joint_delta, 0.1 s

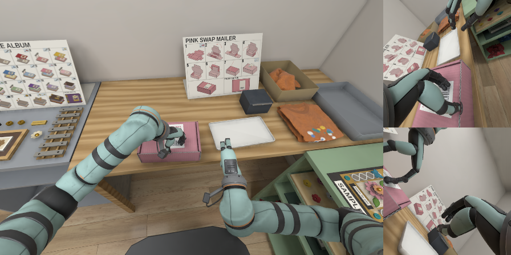R joints 19 42 -64 137 -28 -109 106, 395 -166 906, 77 -23 -59, 61 1 79, 16, tips 13 25 105, 18 53 106, 4 54 105. L joints 47 21 -39 107 73 -104 42, 448 -3 865, -5 8 -100, -59 80 10, 41, tips 13 -12 105, 17 -66 105, 4 -66 105. Torso joints 230. Base. Head -8 43. Camera 145 -12 1349, 62 -10 -78, -14 -99 2

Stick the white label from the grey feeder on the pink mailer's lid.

R500500500501500499499518t500488500i500512500m500512500 L514504498499528475521501t500500500i501501501m500498501 B500500500
